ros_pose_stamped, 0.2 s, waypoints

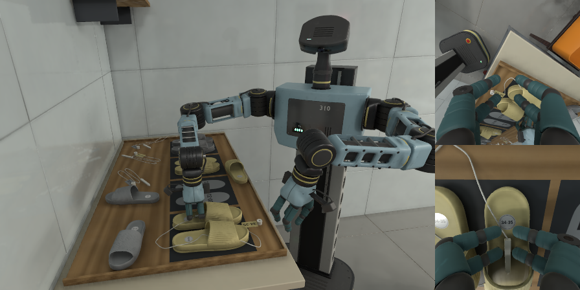R 513 -264 27, 0 -1 -100, -76 -65 0, 14, tips 19 -15 109, 19 15 109, -19 14 109, -19 -15 109. L 530 52 145, -9 -24 -97, 94 -34 0, 23, tips 19 20 131, 19 -19 131, -19 -19 130, -19 19 130. Base. Camera 1148 232 599, -79 -49 -37, -52 85 -3
right_pose: {position: {x: 0.5134, y: -0.2642, z: 0.0270}, orientation: {x: 0.909, y: -0.418, z: 0.002, w: 0.002}}
right_gripper: {position: 0.0137}
right_thumb: {thumb_x: 0.0186, thumb_y: -0.0154, thumb_z: 0.1091}
right_index: {index_x: 0.0186, index_y: 0.0145, index_z: 0.1089}
right_middle: {middle_x: -0.0186, middle_y: 0.0145, middle_z: 0.1092}
right_ring: {ring_x: -0.0186, ring_y: -0.0150, ring_z: 0.1093}
left_pose: {position: {x: 0.5304, y: 0.0523, z: 0.1447}, orientation: {x: 0.812, y: 0.569, z: -0.106, w: 0.075}}
left_gripper: {position: 0.0226}
left_thumb: {thumb_x: 0.0186, thumb_y: 0.0201, thumb_z: 0.1309}
left_index: {index_x: 0.0186, index_y: -0.0187, index_z: 0.1305}
left_middle: {middle_x: -0.0186, middle_y: -0.0187, middle_z: 0.1305}
left_ring: {ring_x: -0.0186, ring_y: 0.0191, ring_z: 0.1303}
base: {forward: 0.0000, left: 0.0000, turn_left: 0.000}

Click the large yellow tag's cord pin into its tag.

right_pose: {position: {x: 0.5134, y: -0.2643, z: 0.0269}, orientation: {x: 0.909, y: -0.418, z: 0.002, w: 0.002}}
right_gripper: {position: 0.0160}
right_thumb: {thumb_x: 0.0186, thumb_y: -0.0164, thumb_z: 0.1093}
right_index: {index_x: 0.0186, index_y: 0.0151, index_z: 0.1084}
right_middle: {middle_x: -0.0186, middle_y: 0.0157, middle_z: 0.1095}
right_ring: {ring_x: -0.0186, ring_y: -0.0164, ring_z: 0.1095}
left_pose: {position: {x: 0.5302, y: 0.0522, z: 0.1448}, orientation: {x: 0.812, y: 0.568, z: -0.106, w: 0.076}}
left_gripper: {position: 0.0260}
left_thumb: {thumb_x: 0.0186, thumb_y: 0.0215, thumb_z: 0.1314}
left_index: {index_x: 0.0186, index_y: -0.0210, index_z: 0.1312}
left_middle: {middle_x: -0.0186, middle_y: -0.0208, middle_z: 0.1312}
left_ring: {ring_x: -0.0186, ring_y: 0.0207, ring_z: 0.1310}
base: {forward: 0.0000, left: 0.0001, turn_left: 0.000}
